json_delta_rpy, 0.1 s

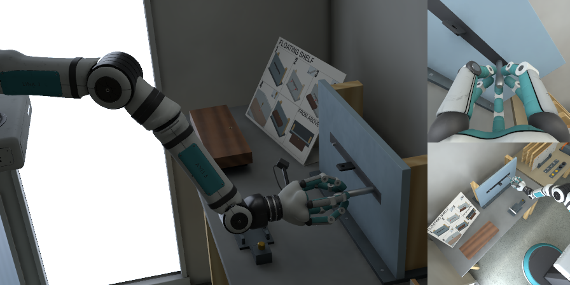R 862 -207 169, 100 1 0, 1 -98 -18, 22, tips 0 -20 146, 19 -6 145, 11 15 146, -11 15 145, -17 -6 145. Base. Camera 401 -1422 1002, 13 88 -46, 98 -19 -9

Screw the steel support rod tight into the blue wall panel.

{"arm": {"position": {"x": -0.1, "y": 0.2, "z": 0.7}, "rotation": {"roll": -10.7, "pitch": 0.1, "yaw": 0.2}, "grip": 0.18, "middle": {"middle_x": -0.6, "middle_y": -0.8, "middle_z": 1.0}}}
